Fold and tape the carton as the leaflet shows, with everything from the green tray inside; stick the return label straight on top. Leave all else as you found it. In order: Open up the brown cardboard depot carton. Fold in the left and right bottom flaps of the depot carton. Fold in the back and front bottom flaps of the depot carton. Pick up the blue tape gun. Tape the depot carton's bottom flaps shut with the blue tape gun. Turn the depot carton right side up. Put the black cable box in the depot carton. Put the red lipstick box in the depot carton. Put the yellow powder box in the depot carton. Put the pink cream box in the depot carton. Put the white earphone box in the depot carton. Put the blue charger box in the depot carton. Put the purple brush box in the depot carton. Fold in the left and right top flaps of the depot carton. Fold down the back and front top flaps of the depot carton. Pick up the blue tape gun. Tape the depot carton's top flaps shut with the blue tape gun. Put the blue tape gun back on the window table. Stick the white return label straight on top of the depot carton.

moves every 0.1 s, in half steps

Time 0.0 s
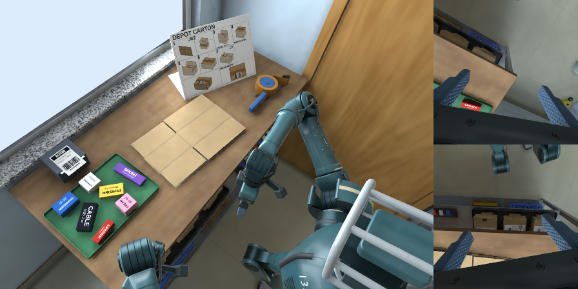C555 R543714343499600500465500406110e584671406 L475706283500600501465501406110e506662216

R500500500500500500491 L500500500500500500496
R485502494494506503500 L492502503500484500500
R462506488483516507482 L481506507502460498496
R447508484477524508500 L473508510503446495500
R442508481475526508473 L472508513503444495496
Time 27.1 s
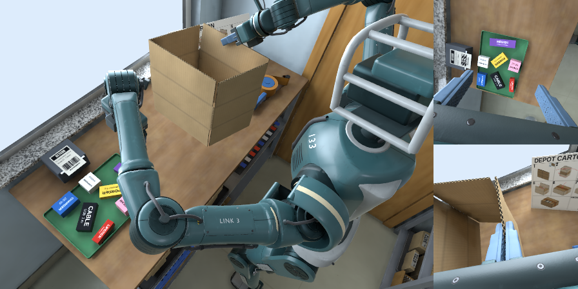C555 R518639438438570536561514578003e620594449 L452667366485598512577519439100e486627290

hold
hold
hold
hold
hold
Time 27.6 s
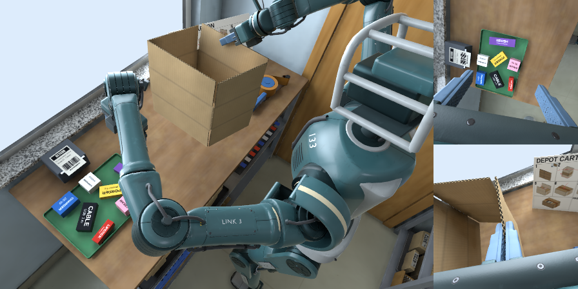C555 R517639438437570535560514579003e620594449 L452667365485598512578519440100e487627290

R500544500 L505494507
R500590498500500502500 L508486515
R499608496 L509484521
R499606496e465520511 L509484521
R501604496500500500500e459524510 L511484519
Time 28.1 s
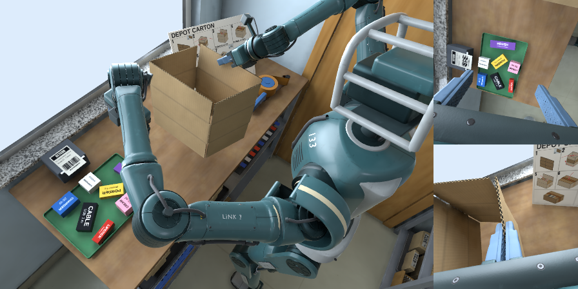C555 R517661437437569536560514579003e614599452 L454664369485598512578519440100e487625294

R501604496 L511484517
R502606498e455564533 L509486519
R500602498500500500500 L510486523
R500578498502500500500 L514490528
R499552496504498497500 L517496534
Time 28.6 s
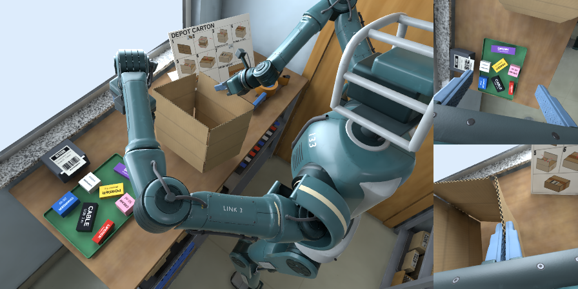C555 R517688436437569536560513579003e601613459 L457660375485598512578519440100e487622299

R499538494506498497500 L520500539
R497532496505500495510 L523502543
R500518498503500495507e486516502 L523506543
R500504500500500500511e501510506 L520508539
R500498502 L520510539
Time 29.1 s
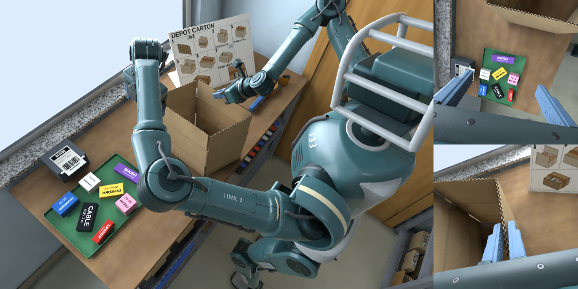C555 R517695436439569538560509580011e596617459 L463661387485598512578519440100e488621309

R502492500500500500500 L521514541
R507470493 L526524553
R514450486500500498500 L532532564
R523450468495500491500 L534536565
R528460449489500481497e510456476 L532538562500498500500
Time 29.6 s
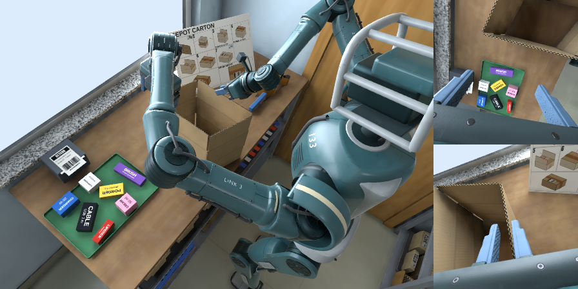C555 R520686432441571537560508579020e600612458 L471668402485598512578519440100e489623322

R533476428484498472500e495458470 L529540556e512508553
R539488411480498465495e483468468 L526542553
R543490402478498461500e475478469 L526540553
R543490402476498461500e471488472 L526542553
R543490402476496461500 L526540553
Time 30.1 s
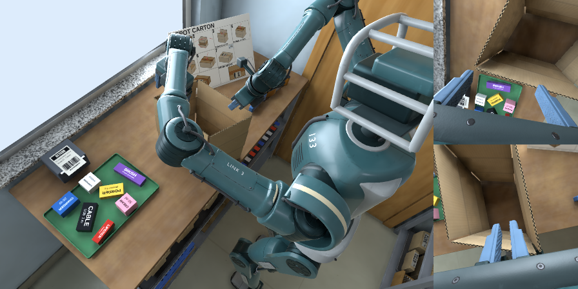C555 R531681409466592522561503579014e596603449 L478680417485598511579519441100e493627337

R540490409478496463500 L526538549
R526494443486498476500 L514522528
R509498480495500491497 L503508508
L500500500
hold
